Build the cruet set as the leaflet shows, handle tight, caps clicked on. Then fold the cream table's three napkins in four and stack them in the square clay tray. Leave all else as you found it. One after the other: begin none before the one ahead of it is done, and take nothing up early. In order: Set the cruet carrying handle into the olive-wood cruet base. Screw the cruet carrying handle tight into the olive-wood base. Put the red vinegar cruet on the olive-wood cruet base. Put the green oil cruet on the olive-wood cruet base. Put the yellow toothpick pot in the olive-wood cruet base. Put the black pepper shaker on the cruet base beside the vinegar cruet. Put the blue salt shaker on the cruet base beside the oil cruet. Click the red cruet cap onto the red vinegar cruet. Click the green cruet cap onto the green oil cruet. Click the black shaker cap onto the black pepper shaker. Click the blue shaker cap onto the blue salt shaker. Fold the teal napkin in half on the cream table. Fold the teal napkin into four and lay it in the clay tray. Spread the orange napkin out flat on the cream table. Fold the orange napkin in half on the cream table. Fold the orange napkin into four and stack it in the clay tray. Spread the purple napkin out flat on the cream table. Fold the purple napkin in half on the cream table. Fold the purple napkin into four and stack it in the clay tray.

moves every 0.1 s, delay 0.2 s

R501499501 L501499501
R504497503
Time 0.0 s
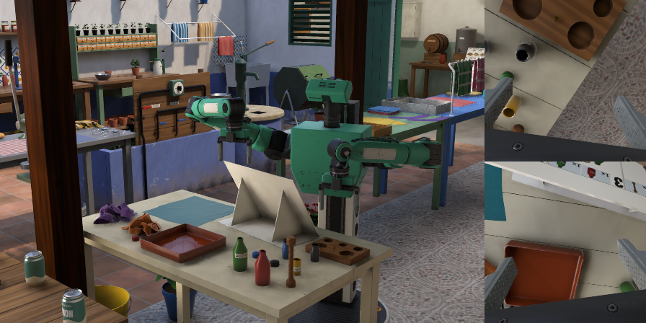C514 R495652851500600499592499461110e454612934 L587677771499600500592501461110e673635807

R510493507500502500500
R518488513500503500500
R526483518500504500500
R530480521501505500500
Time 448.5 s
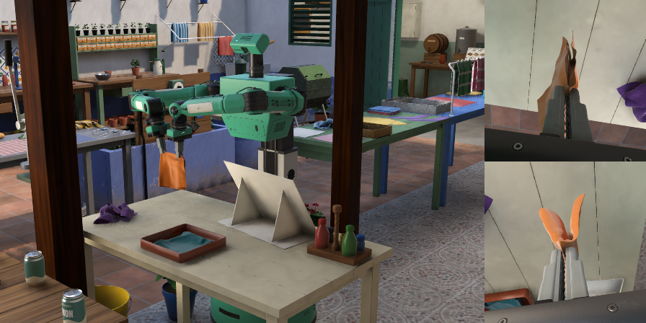C514 R410665949518597484567500574003e369618999 L430665930495600505433500426003e517597888

B515526501
B521535501
B525543501
B529550501
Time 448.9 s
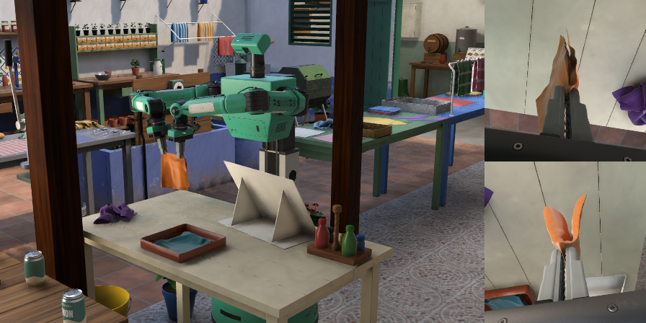C514 R413665942518597484567500574003e372618999 L433665924495600504433500426003e520598881

B531555501
B534559501
B535560502
B535560502
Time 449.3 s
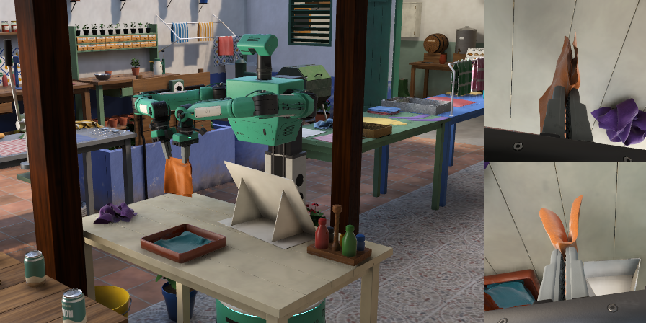C514 R421665920518597484567500574003e380618999 L441665901495600505433500425003e528598860

B534559502
B532556501
B529551501
B526545501
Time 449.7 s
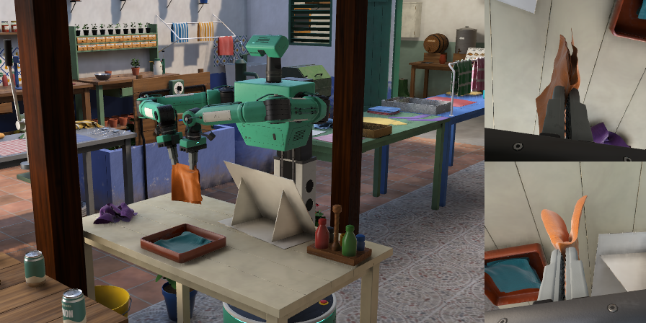C514 R431665892518597484566500575003e390618988 L451665873495600505434500425003e538598833

B522538501
B517529501
B511520501
B506510500
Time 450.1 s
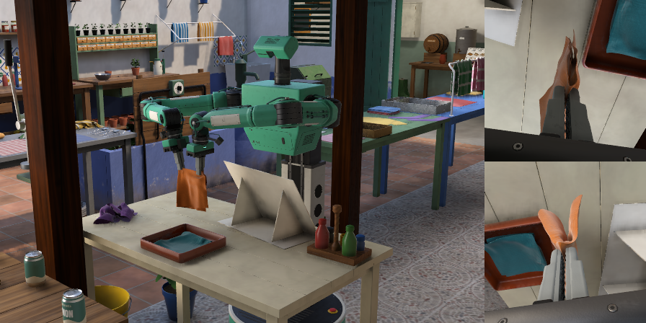C514 R440665871518597484566500575003e397618967 L460665852495600505434500425003e546597812

hold
hold
hold
hold
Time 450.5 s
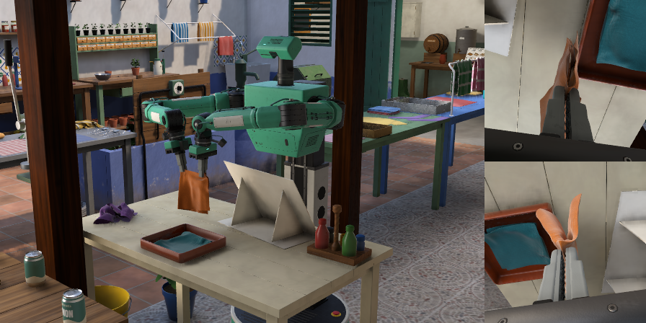C514 R442665865518597484566500575003e400618961 L462665846495600505434500425003e549597806

hold
hold
hold
hold
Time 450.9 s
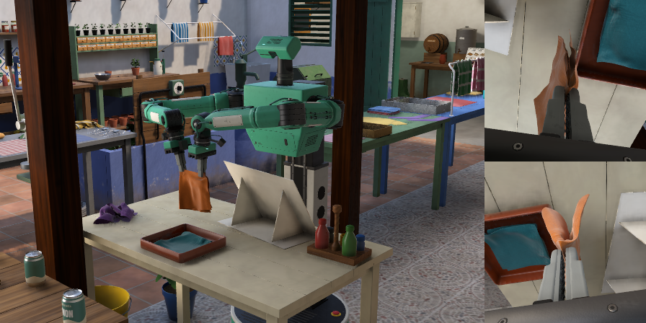C514 R442665865518597484566500575003e400618961 L462665847495600505434500425003e549598806

hold
hold
hold
hold
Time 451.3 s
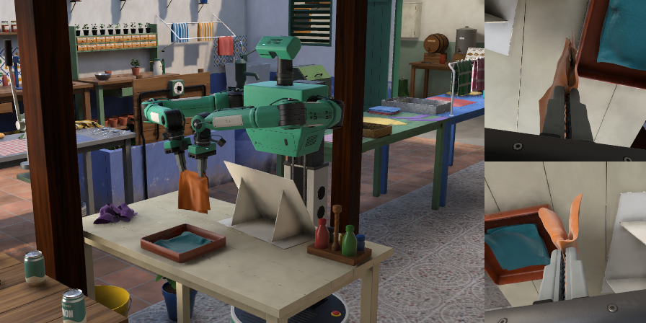C514 R442665865518597484566500575003e399618961 L462665847495600505434500425003e549598806

Le498485504
Le496468509
Le496461512
Le494462515
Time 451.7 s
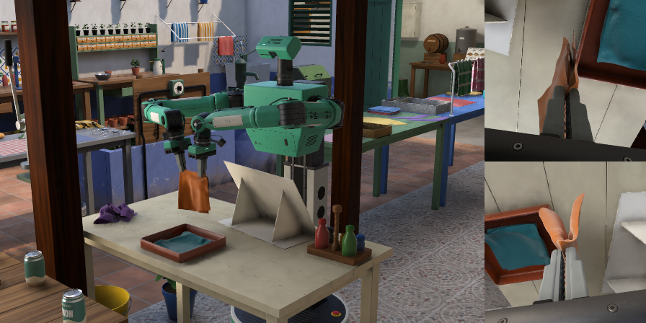C514 R442665865518597484566500575003e399618961 L462665847495600505434500425003e548595807

L502499500e492464518
Le492465520
L502499499e492469520
Le494482513
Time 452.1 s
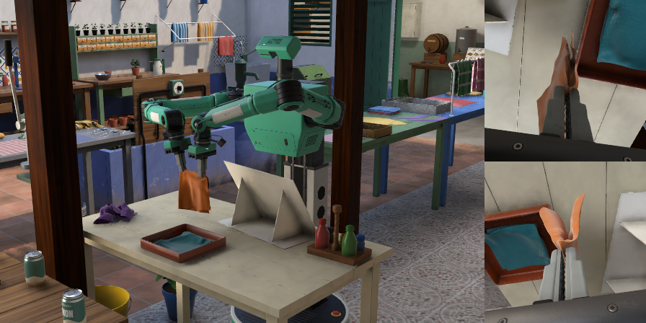C514 R442665865518597484566500575003e399618961 L462665847495600504434500425003e546579813

hold
hold
hold
hold
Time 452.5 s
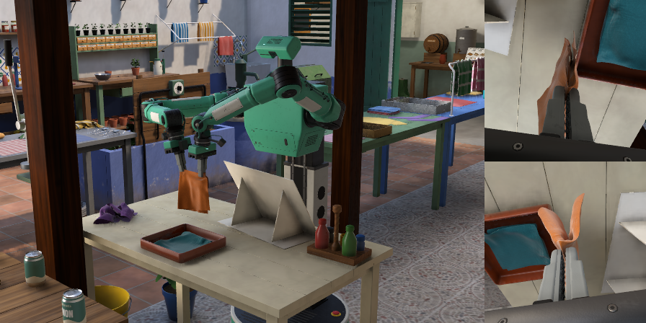C514 R442665865518597484566500575003e399618961 L462665847495600504434500425003e544570818

hold
hold
hold
hold
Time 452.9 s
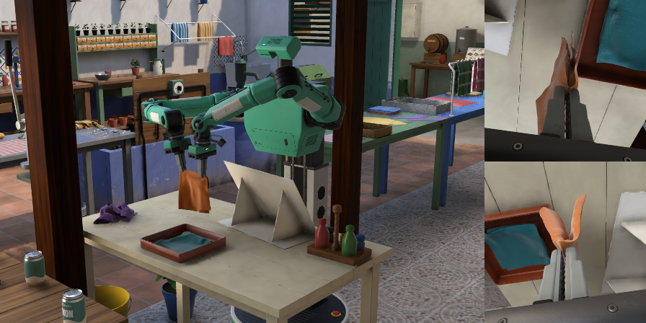C514 R442665865518597484566500575003e399618961 L462665847495600505434500425003e544570818

R500499494 L500499494
R498500488499500501500 L498500488499500501500
R495501480499500502500 L495501480
R492501474498500502500 L493501474498500502500e500507496
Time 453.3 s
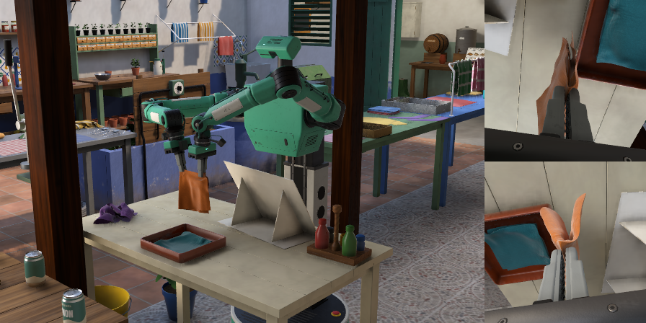C514 R441665865518597484566500575003e400618960 L461665846495600504434500425003e544570818

R492500471498500502500 L492501470498500502500e500507496
R491501470498501502500 L491500469498500502500e500509496
R491501470498501502500 L491500470498500502500e500511495
R491501469497500503500 L492501469497500503500e500511495
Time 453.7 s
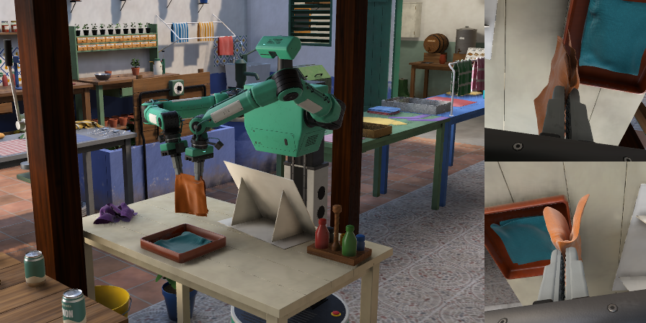C514 R438666854516597482566503575003e401619953 L458666836493600502434497425003e545572816

R491500469497500503500 L492501469e499512495
R491502469498500502500 L492502470498500502500e497513496
R490503469498500502500 L490502470497500502500e496513497
R490504470497501503500 L490505470497500502500e495516497
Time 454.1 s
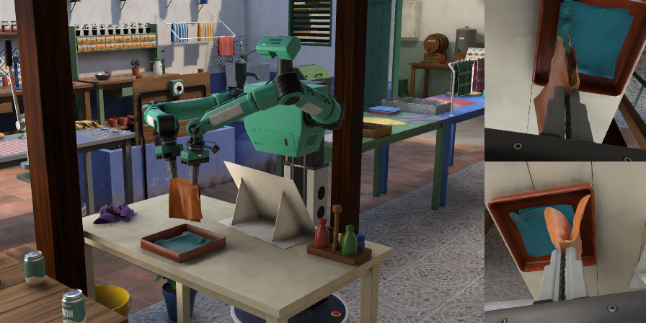C514 R434667841513597479566507575003e403619943 L454667823490600500434493425003e546576814

R490505471497501503500 L490506470497500503500e494515498
R490506471497500503500 L490506471497500503500
R489507471497500503500 L489507471497500502500
R489508471497500502500 L489508472497500502500
